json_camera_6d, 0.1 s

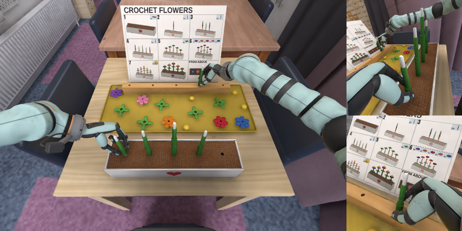R 115 -145 658, -57 48 67, 0 -81 58, 15, tips 13 20 105, 13 58 105, 5 37 62. L -144 95 446, 41 80 44, -70 58 -40, 3, tips 13 -28 104, 13 -51 105, 6 -37 54. Base. Head 0 40. Camera 1252, 0 -58 -81
{"right": {"position": [0.115, -0.145, 0.658], "rotation": [-0.818, -0.333, -0.468, -0.001, -0.814, 0.581], "gripper": 0.015, "thumb": [0.013, 0.020, 0.105], "index": [0.013, 0.058, 0.105], "middle": [0.005, 0.037, 0.062]}, "left": {"position": [-0.144, 0.095, 0.446], "rotation": [0.576, 0.141, -0.805, -0.705, 0.584, -0.402], "gripper": 0.003, "thumb": [0.013, -0.028, 0.104], "index": [0.013, -0.051, 0.105], "middle": [0.006, -0.037, 0.054]}, "base": [0.000, 0.000, 0.000], "head": [-0.001, 0.698]}

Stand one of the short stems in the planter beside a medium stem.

{"right": {"position": [0.116, -0.146, 0.658], "rotation": [-0.819, -0.332, -0.469, -0.001, -0.815, 0.580], "gripper": 0.016, "thumb": [0.013, 0.020, 0.105], "index": [0.013, 0.059, 0.105], "middle": [0.006, 0.037, 0.062]}, "left": {"position": [-0.143, 0.100, 0.451], "rotation": [0.578, 0.141, -0.804, -0.704, 0.584, -0.403], "gripper": 0.000, "thumb": [0.014, -0.035, 0.102], "index": [0.014, -0.044, 0.103], "middle": [0.006, -0.037, 0.054]}, "base": [0.000, 0.000, 0.000], "head": [-0.001, 0.698]}
